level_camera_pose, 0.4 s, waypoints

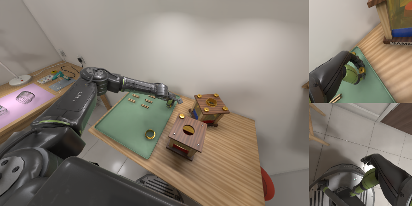R 267 979 -259, -37 77 52, 52 64 -57, 96, tips 15 -12 123, 21 106 124, 4 106 125, -13 107 122, -28 104 102. L 106 546 469, 0 100 -1, -57 -1 -82, 17, tips 15 -31 124, 24 -62 126, 6 -63 125, -9 -41 58, -21 -41 52. Base. Head 19 48. Camera 1424, 0 74 67, 100 0 0
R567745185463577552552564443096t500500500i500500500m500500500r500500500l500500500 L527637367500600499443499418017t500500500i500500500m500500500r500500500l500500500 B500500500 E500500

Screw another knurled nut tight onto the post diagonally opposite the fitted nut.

L533619355500600499443499418002t503479493i498512496m500509496r499499498l500500499
